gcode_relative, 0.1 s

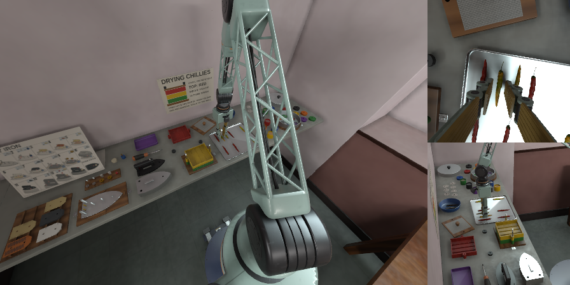R 716 -247 38, -1 0 -100, 2 -100 0, 28. Base. Head -28 49. Camera 50 174 838, 58 -31 -75, -47 -88 0

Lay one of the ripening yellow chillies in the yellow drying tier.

G91 G1 X0.2 Y0.1 Z-2.9
